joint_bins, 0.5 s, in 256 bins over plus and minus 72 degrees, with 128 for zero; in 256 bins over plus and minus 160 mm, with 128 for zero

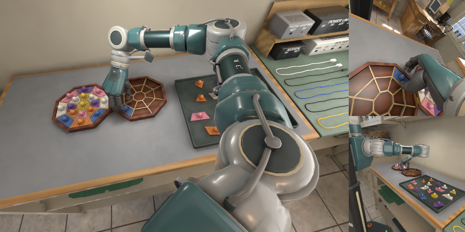R joints 80 54 -90 84 125 -79 -91, 502 -187 859, -1 5 -100, -41 91 5, 36, tips 15 22 124, 24 72 126, 6 72 125, -10 41 63, -21 39 57. Torso joints 636. Base. Head -46 57. Camera 103 -54 1344, 37 -39 -84, -72 -69 0

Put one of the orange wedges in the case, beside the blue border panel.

130 157 128 148 126 131 135 96 128 128 128 128 128 128 128 128 128 128 127 130 128 127 129 129 128 128 128 128 128
